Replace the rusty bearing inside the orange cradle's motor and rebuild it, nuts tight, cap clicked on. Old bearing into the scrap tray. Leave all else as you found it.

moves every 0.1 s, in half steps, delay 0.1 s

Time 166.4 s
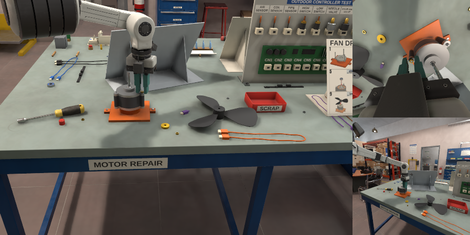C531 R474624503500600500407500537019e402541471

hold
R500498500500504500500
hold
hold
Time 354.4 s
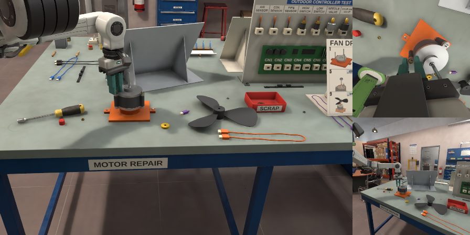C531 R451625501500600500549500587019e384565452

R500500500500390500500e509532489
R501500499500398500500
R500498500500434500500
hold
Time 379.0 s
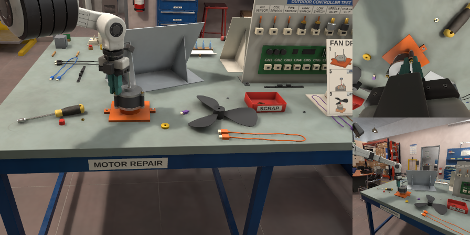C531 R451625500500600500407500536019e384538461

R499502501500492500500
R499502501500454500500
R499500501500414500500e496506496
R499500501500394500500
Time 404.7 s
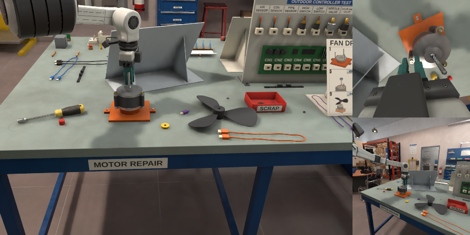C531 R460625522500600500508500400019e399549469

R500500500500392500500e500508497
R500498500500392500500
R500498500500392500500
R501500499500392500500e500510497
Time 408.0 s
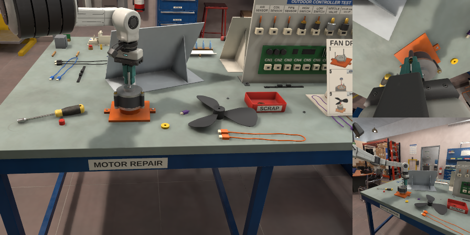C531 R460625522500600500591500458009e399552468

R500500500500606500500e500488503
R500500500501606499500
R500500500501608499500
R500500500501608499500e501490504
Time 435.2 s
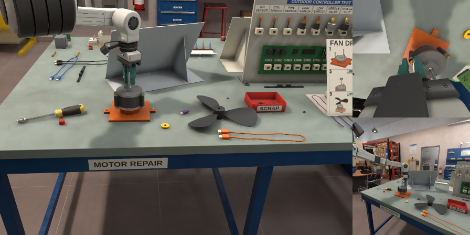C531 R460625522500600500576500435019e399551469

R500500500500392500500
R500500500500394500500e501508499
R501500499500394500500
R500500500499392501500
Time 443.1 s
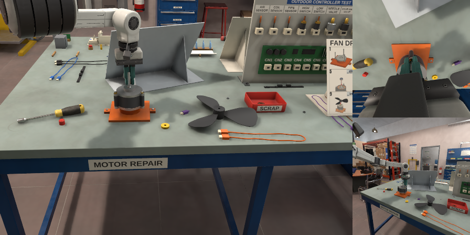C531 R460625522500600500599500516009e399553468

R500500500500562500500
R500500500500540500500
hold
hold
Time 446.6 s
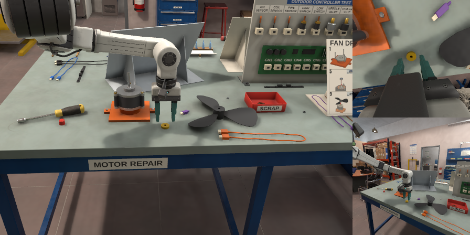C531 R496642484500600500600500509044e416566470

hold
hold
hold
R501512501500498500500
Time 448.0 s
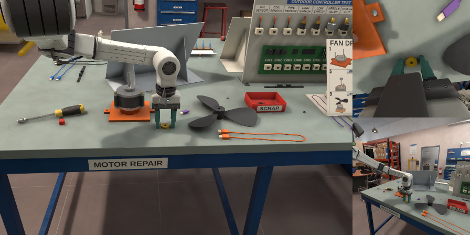C531 R496649484500600500600500510043e417570469

R499498499500500500461
hold
R500500500
hold
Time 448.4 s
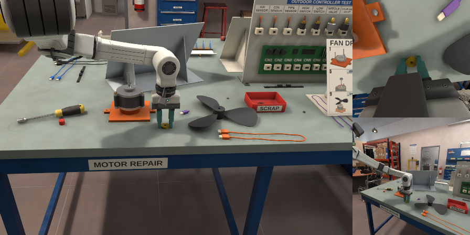C531 R496649484500600500600500510029e417570469

hold
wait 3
R500482500
R499462501e493476510
R491436505
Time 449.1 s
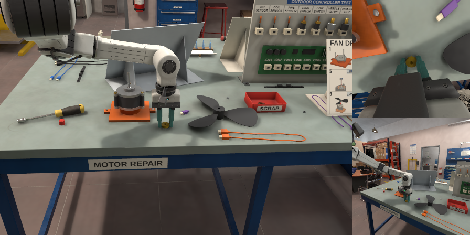C531 R496645484500600500600500510029e416568470

R480418514
R466408525
R454408533e455444505
R444412540e450442500
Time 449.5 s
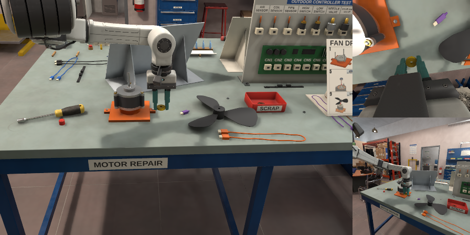C531 R489627489500600500600500510029e409558471

R438416545e448446495
R432422548e449450490
R431428549e449450488
R430438551
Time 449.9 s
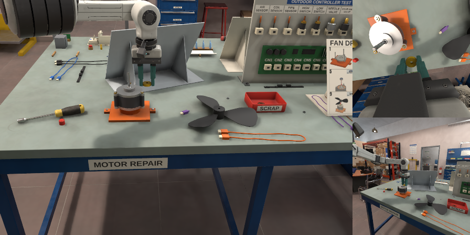C531 R477612497500600500600500510029e401549470

R431450549
R441472543
R454494533
R474512519
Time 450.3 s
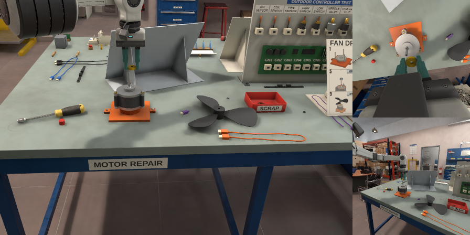C531 R463603507500600499600500510029e391543466

R490520507
hold
R500504500
hold
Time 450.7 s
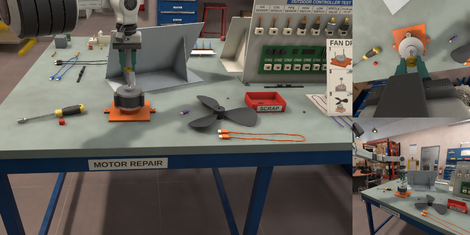C531 R462606508500600500600500510029e391544466

hold
R501500499
R501502499
R501504499
R500508500
R500510500
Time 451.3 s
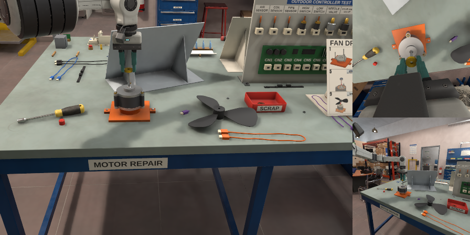C531 R462607508500600500600500510029e391545466

R500512500
R500510500
R500510500
R500510500
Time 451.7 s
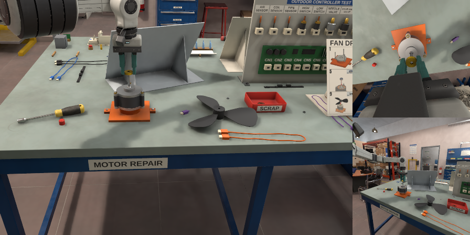C531 R462609509500600500600500510029e391546466

R500512497
R500510497e500500500
R500510500e501498501
R500510500
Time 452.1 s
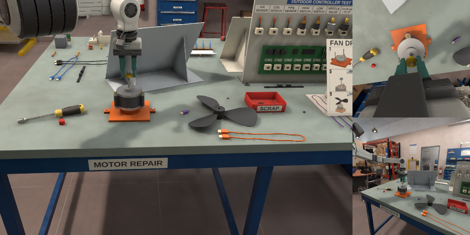C531 R462612508500600500600500510029e391547465

R500510500
R500510500
R500510500
R501512499
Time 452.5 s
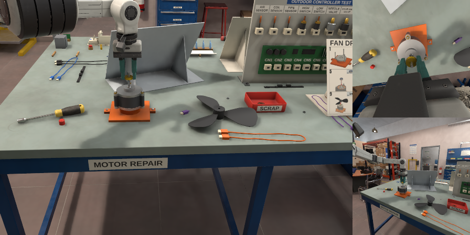C531 R462614508500600500600500510029e392548465

R500510500
R500510500
R500510500
R500510500
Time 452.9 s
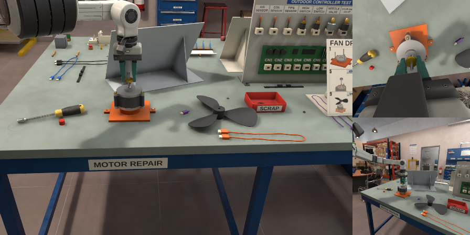C531 R462617508500600500600500510029e392549465

R500510500
R500510500
R501510499
R501510499
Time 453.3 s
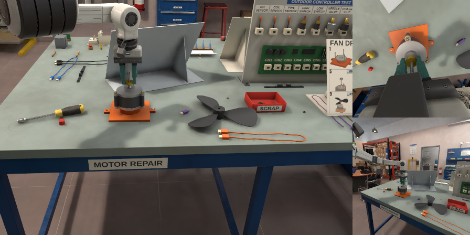C531 R462619509500600500600500510029e392551465

R500512500
R499512499
R499510499
R500508500
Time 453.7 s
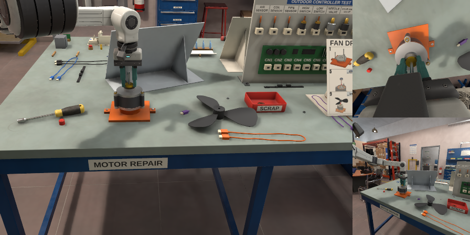C531 R462622508500600500600500510029e392552464

R500504500
hold
hold
R500500500
hold
hold
hold
R500500500500500500515
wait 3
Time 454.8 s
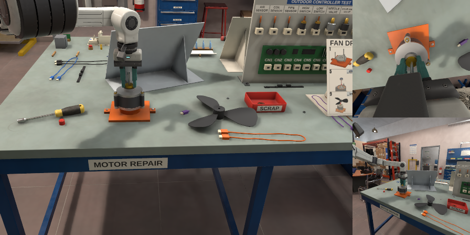C531 R462622509500600500600500510029e393552465

hold
hold
R500494500
R500480500
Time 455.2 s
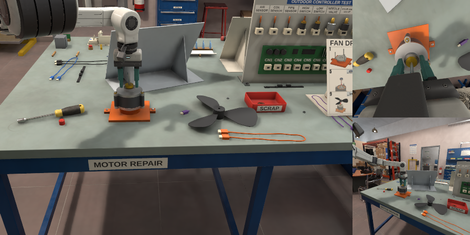C531 R462622509500600500600500510044e393552464

R499464499
R500450497
R500442500
R500438500e494464506
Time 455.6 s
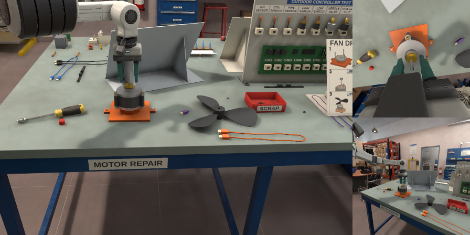C531 R462614508500600500600500510044e391548465

R507442499500502500514e500464508
R524452499500504500500
R548468498500506500500
R575486497500510500500
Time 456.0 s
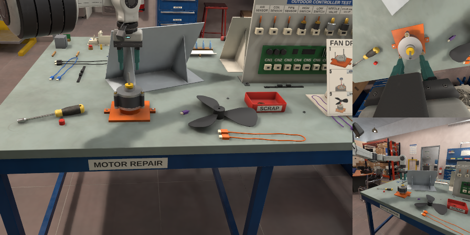C531 R465602508500600500600500508050e394542468

R598502495500514500500e578498541
R609514495500516500500e590500542
R612522495500516500500
R609530495500516500500
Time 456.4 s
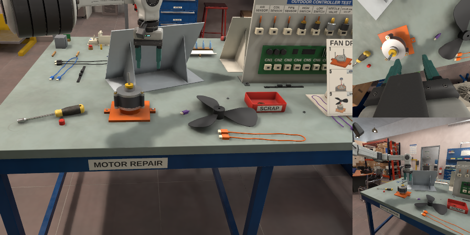C531 R486603508500600500600500498058e412543476

R609534495501516499500
R606536495501516499500e597514518
R606538495501514499500e600512512
R605542497501514499500e602516505
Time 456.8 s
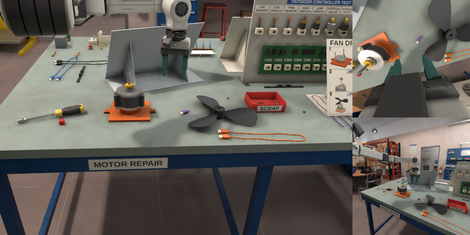C531 R506610507500600500599500487058e428546480

R603546495501516499500
R601550495500516500500
R598552495501514499500
R589556498503512500500
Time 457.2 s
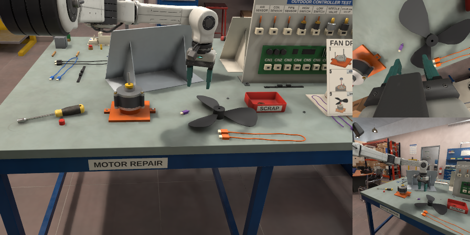C531 R530621506500600499597500475058e456552478

R575554497501510499500
R555550497501508499500
R534542501501506499500
R518530502
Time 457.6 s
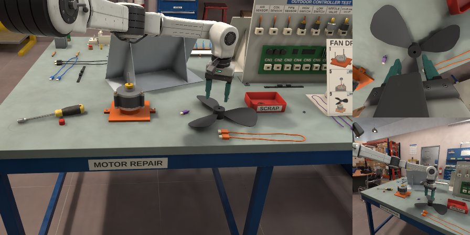C531 R544631505500600500595500469058e469555474

R507518502
hold
hold
hold
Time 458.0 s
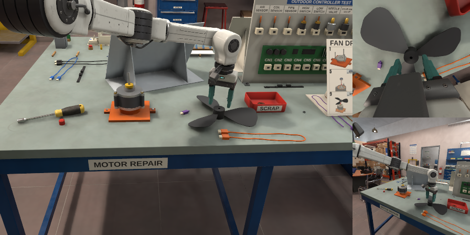C531 R546636505500600500595500468058e473558472

hold
R500514500
R500528503e514506495
R500534500
R499528501
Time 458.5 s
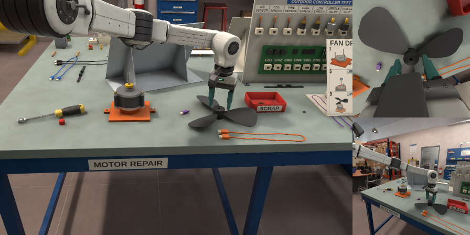C531 R546639505500600500595500468058e474558471

R499518499
hold
hold
R500498500500500500460
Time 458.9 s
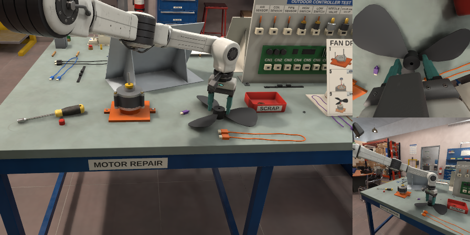C531 R546643505500600500595500468058e475560470

R500498500500500500460
R500498500500500500460
hold
R500500500500500500460
R500500500500500500460
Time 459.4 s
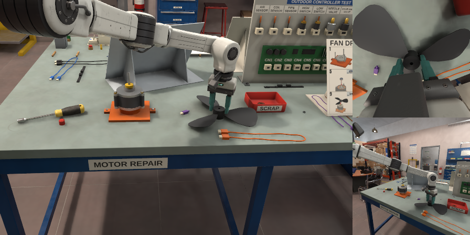C531 R546642506500600500595500468040e475560470

R500500500500500500490
R500500500500500500490
R500500500500500500490
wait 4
R500478500
R500456500
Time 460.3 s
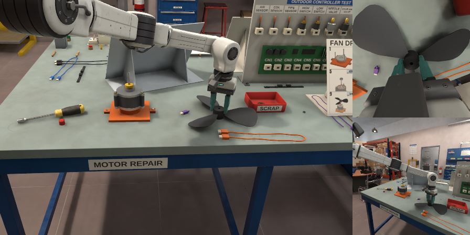C531 R546641506500600500595500468040e475559471

R500438500
R497430500500498500500
R484426501500496500500
R466428499500490500500e451464527
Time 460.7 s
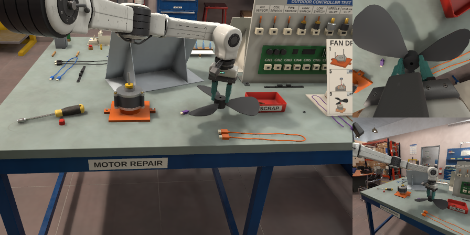C531 R546629506500600500595500469040e472555473

R445428500499484501500e433464528
R429426501499482501500e416468525
R419428503497478500500e410468522
R415432504500476500500
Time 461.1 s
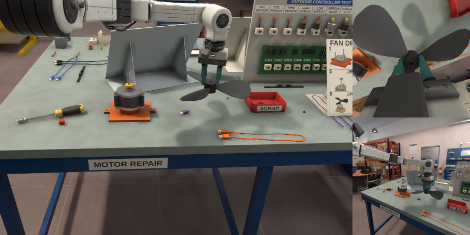C531 R531612506500600500598500482040e453546480

R412438504500476500500
R411440502499476501500
R408442502499474501500e411474499
R408444502499474501500e412472495
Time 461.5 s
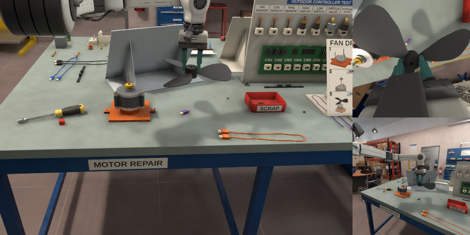C531 R515601507500600501600500497040e438542481

R407446504497474500500e413476490
R407448504497474500500e414474485
R404450504500474500500
R402452502500474500500
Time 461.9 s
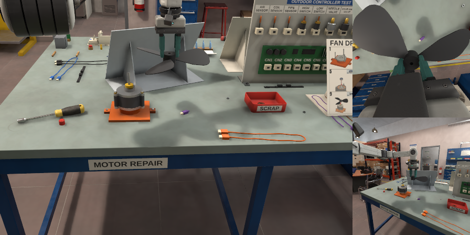C531 R493589507500600500598500519040e415535478

R402456502500472500500
R402460502499472501500
R407468504499474501500e430484467
R415480504500478500500e434484466
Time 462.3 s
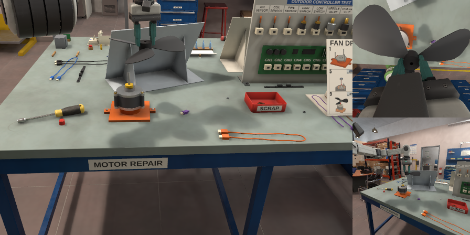C531 R472581508500600500593500538040e398533472

R435500501500482500500
R456522500500488500500
R479546501
R492566500499498501500
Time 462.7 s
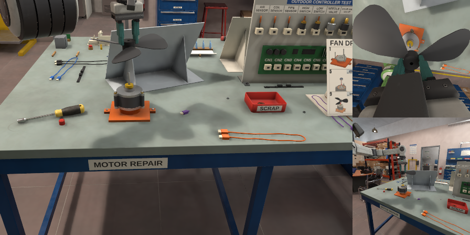C531 R462585508500600500589499546040e390535467

R499570499
R500562500
R500546500e497520494
R501530499
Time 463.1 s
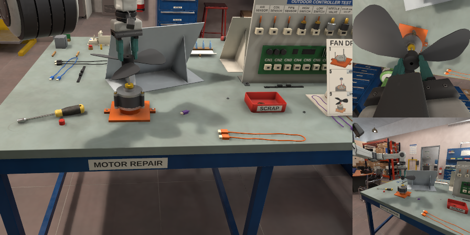C531 R461598508500600500588500547040e391542466

R501514499
hold
hold
hold
hold
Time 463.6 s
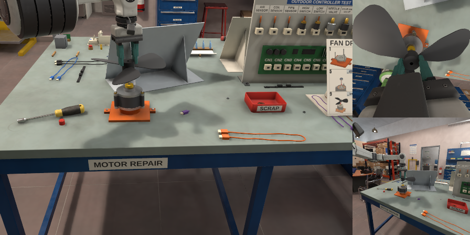C531 R462600508500600500588500547040e391543466

hold
R500496500
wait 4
R500500500
R500504500
R500508500
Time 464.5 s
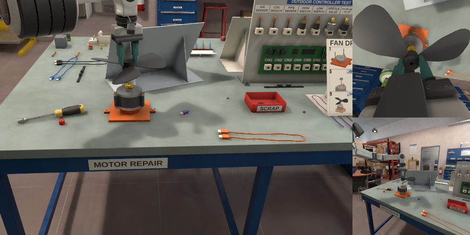C531 R462600508500600500588500547040e391543466

R500510500
R500510500
R501508499
R501508499
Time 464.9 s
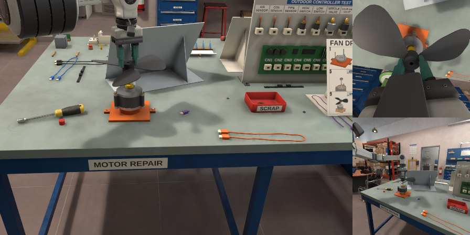C531 R462602509500600500588500547040e391544466

R500510500
R499510499
R499510499
R500508500
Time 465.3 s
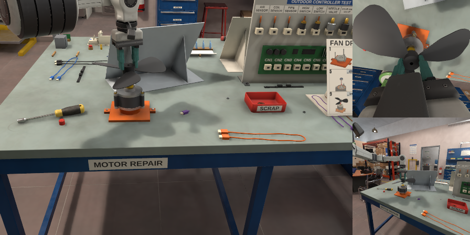C531 R462605508500600500588500547040e391546465

R500508500
R500508500
R500510500
R500510500
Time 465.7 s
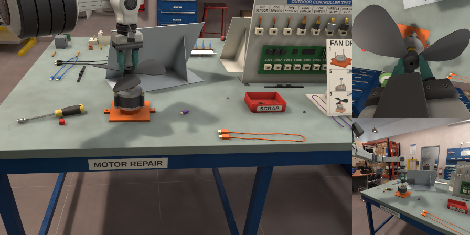C531 R462607508500600500588500547040e391547465

R500510500
R500510500
R501510499
R501508499
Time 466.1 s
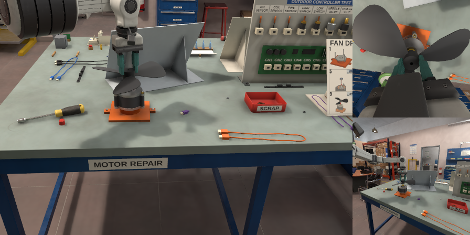C531 R462609509500600500588500547040e392548465

R500508500
R499510499
R499510499
R500508500
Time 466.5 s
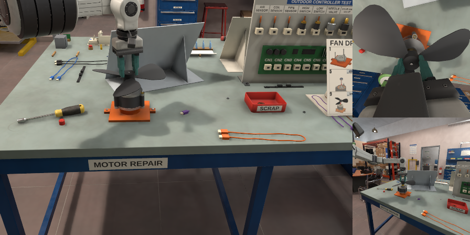C531 R462612508500600500588500547040e392550465

R500508500
R501510499e499502499
R500508500e500500500
R500502500e496496498
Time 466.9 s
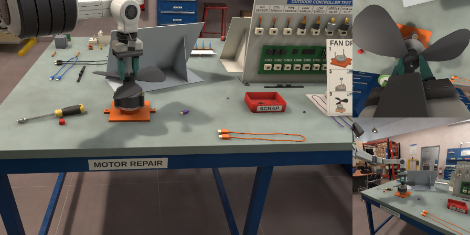C531 R462614508500600500588500547040e392551465

hold
hold
R500502500500500500518
hold
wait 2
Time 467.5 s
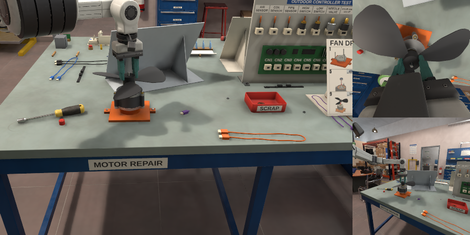C531 R462614508500600500588500547040e392550465

hold
hold
hold
hold
R500496500
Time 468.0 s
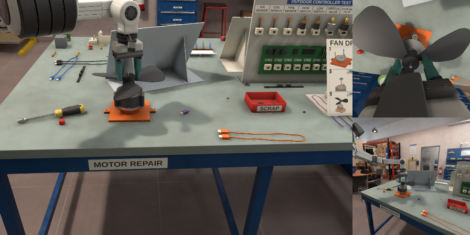C531 R462614508500600500588500547058e392550465

R500486500
R500474500
R500460500
R497450497500500500478
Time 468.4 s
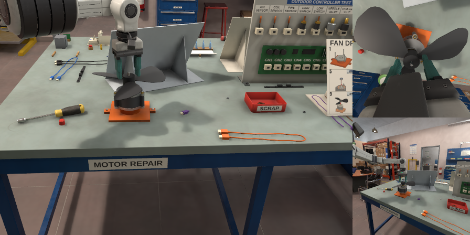C531 R462610508500600500588500547058e391548465

R482446490500504500500
R462448481500508500500
R433458470500512500500e440472461
R412476460500516500500e422480439
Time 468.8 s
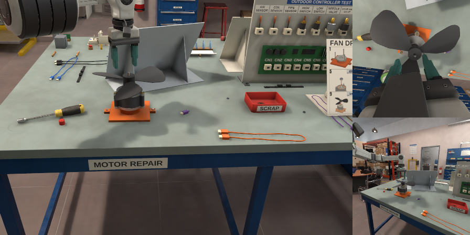C531 R456599506500600500590500543054e384543461

R399494455500520500500e421494426
R399508453500520500500e424502418
R399522453500520500500e430506412
R403534454500518500500
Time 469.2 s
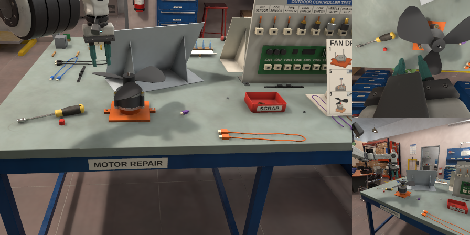C531 R438599498500600501595499532036e371542448

R408548456499518501500
R415558460499518501500
R422572464499514501500
R433584470500512500500e480532433
